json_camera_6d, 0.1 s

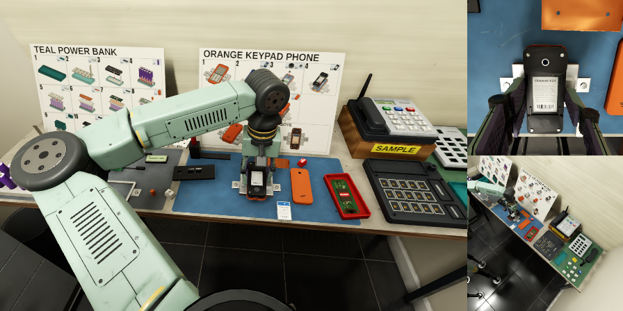R 63 52 608, 0 70 71, 100 5 -6, 48. Base. Head 4 45. Camera 1319, 0 -70 -71
{"arm": {"position": [0.063, 0.052, 0.608], "rotation": [0.081, -0.707, 0.702, 0.997, 0.054, -0.061], "gripper": 0.048}, "base": [0.000, 0.000, 0.000], "head": [0.065, 0.790]}

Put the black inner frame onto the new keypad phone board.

{"arm": {"position": [0.063, 0.054, 0.610], "rotation": [0.081, -0.708, 0.702, 0.997, 0.054, -0.060], "gripper": 0.035}, "base": [0.000, 0.000, 0.000], "head": [0.064, 0.789]}
